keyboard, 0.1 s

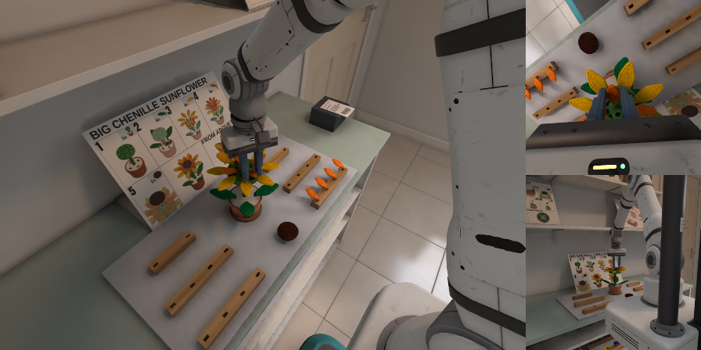R -18 446 450, 4 100 -7, -91 0 -42, 21. Base. Camera 644, 1 71 70, 100 -2 0

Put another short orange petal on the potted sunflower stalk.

> x21
